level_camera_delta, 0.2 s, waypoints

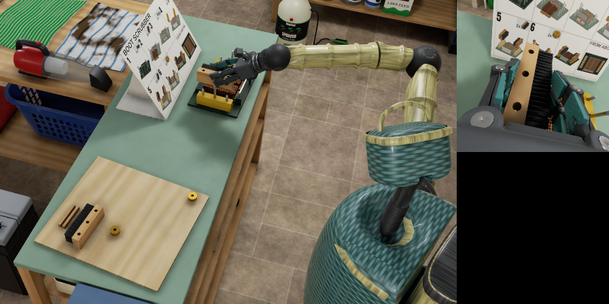R 39 1262 1486, -79 56 26, 31 1 95, 51. Camera 1417, 4 75 66, 100 -5 0

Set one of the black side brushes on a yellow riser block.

R500503499500500500490
